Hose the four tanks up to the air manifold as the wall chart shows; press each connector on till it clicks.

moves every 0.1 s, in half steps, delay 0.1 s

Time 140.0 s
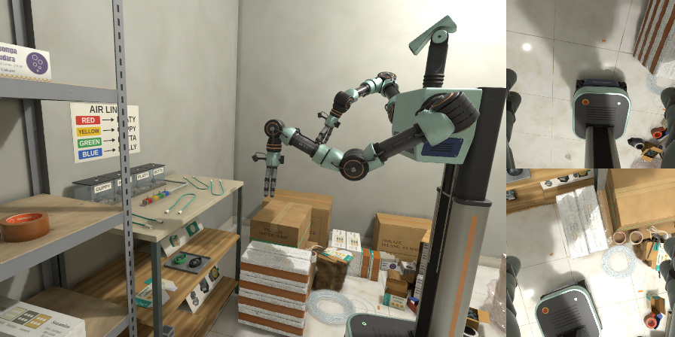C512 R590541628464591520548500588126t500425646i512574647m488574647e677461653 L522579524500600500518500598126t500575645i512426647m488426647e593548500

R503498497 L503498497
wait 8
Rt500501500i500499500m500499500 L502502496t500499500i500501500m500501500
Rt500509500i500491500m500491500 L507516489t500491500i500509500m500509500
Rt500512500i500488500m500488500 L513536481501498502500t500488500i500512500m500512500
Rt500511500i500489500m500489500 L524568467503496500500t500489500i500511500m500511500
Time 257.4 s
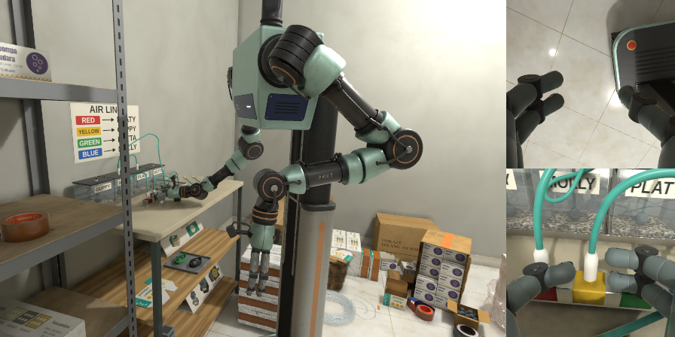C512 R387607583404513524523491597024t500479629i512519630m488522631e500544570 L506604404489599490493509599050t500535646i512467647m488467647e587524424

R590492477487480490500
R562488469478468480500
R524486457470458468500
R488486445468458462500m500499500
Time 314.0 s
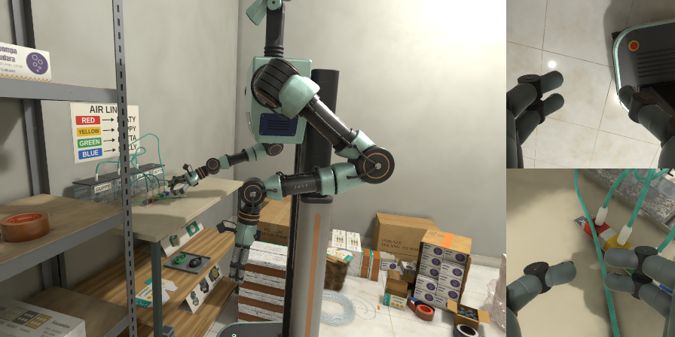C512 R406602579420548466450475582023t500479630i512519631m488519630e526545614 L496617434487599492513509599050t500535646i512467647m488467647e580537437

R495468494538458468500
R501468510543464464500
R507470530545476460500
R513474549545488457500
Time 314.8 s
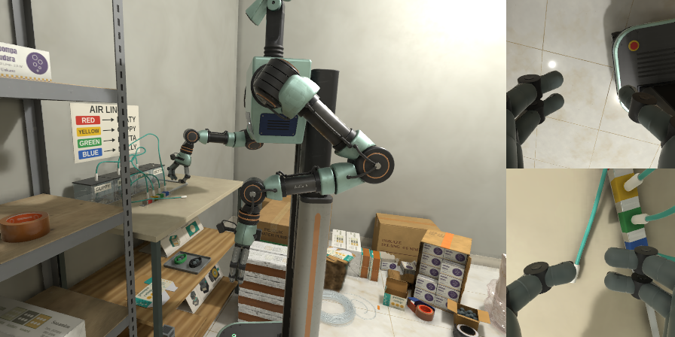C512 R411594594475597493417483554023t500479630i512519631m488519630e502540622 L496617434487599492514509599050t500535646i512467647m488467647e580537437

R519548513517546455500
R510550499515542462500
R504540492512530471500
R504526492509520482500
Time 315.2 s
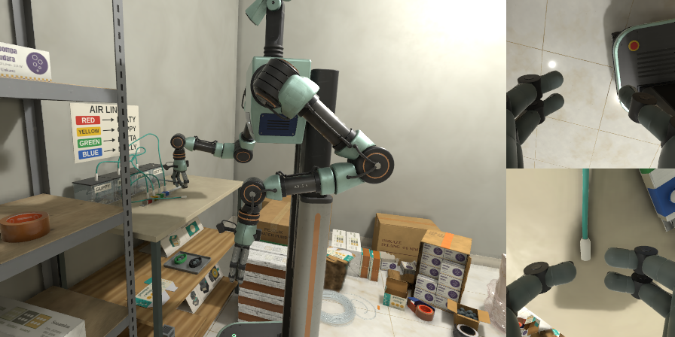C512 R415604597506600507435499576023t500479630i512519631m488519630e491554604 L496617434487599492514509599050t500535646i512467647m488467647e580537437

R503512495
R503504497502502499500
hold
hold
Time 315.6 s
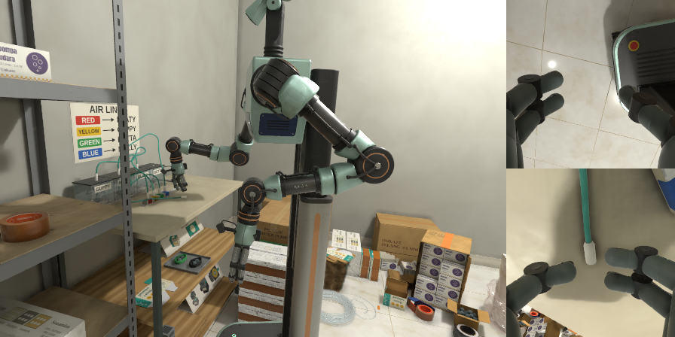C512 R415607597512599509440500580023t500479630i512519631m488519630e487557597 L496617434487599492513509599050t500535646i512467647m488467647e580537437

R503510500500498500500
R505522503500496500500
R509532505500494500500
R511538507500494500500
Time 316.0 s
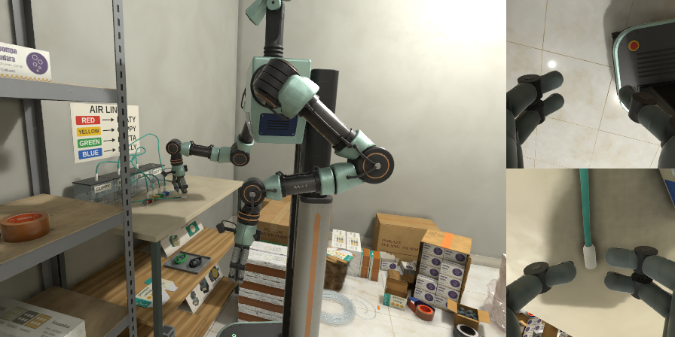C512 R416610597512599510438500579023t500479630i512519631m488519630e487557597 L496617434487599492513509599050t500535646i512467647m488467647e580537437

R507532505500496500500
R503524500
R502516499501498502500
R503508500
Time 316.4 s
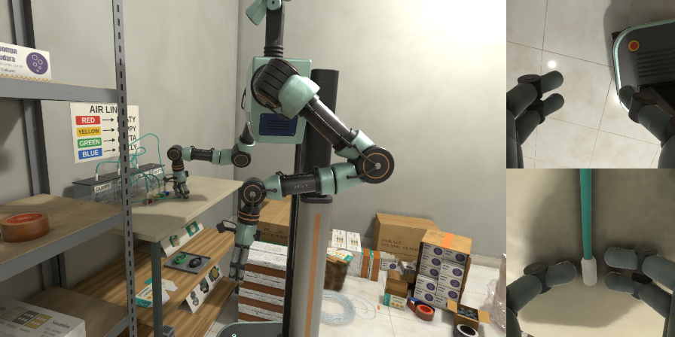C512 R417617598512599510436500577023t500479630i512519630m488519630e489558595 L496617434487599492513509599050t500535646i512467647m488467647e580537437

R503504500
R502504499
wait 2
Rt500503499i500497501m500496500
Rt500504500i500496501m500495500
